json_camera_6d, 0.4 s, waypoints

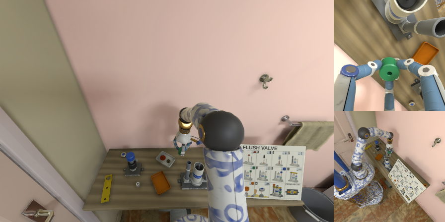R 89 233 741, -3 85 52, -90 20 -39, 34, tips 0 -24 147, 21 12 147, -22 13 146. Base. Camera 775, 0 -83 -55
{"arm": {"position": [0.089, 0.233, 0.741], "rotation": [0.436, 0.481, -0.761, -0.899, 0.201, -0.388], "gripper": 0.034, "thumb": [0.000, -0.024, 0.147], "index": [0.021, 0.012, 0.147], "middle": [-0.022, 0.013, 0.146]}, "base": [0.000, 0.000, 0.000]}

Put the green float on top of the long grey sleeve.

{"arm": {"position": [0.218, 0.233, 0.644], "rotation": [0.019, 0.530, -0.848, -0.999, -0.023, -0.037], "gripper": 0.019, "thumb": [0.000, -0.011, 0.141], "index": [0.005, 0.004, 0.139], "middle": [-0.005, 0.003, 0.138]}, "base": [0.000, 0.000, 0.000]}
